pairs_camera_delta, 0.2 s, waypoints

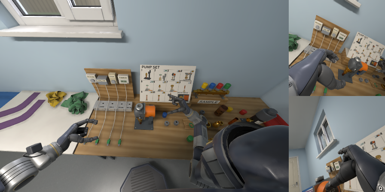R 159 51 612, -100 -2 1, 2 -100 -7, 71, tips 15 -12 123, 15 104 124, 6 44 74, -10 40 66, -21 39 59. L -241 165 468, 83 9 55, 34 71 -62, 66, tips 15 -6 124, 24 -87 125, 6 -87 125, -10 -40 66, -21 -39 59. Base. Head -14 49. Camera 788, 0 -66 -75

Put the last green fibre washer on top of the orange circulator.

R: position x=+14 y=+6 z=+4 rotation rx=-0.1 ry=+3.4 rz=-3.0 grip=-17 thumb thumb_x=+0 thumb_y=+12 thumb_z=+1 index index_x=+0 index_y=-12 index_z=+1 middle middle_x=+0 middle_y=+0 middle_z=+0 ring ring_x=+0 ring_y=+0 ring_z=+0 little little_x=+0 little_y=+0 little_z=+0 | L: position x=+0 y=+0 z=+0 grip=+1 thumb thumb_x=+0 thumb_y=+1 thumb_z=+0 index index_x=+0 index_y=-1 index_z=+0 middle middle_x=+1 middle_y=+0 middle_z=+0 ring ring_x=+0 ring_y=+0 ring_z=+0 little little_x=+0 little_y=+0 little_z=-1 | base forward=+0 left=+0 turn_left=+0.0
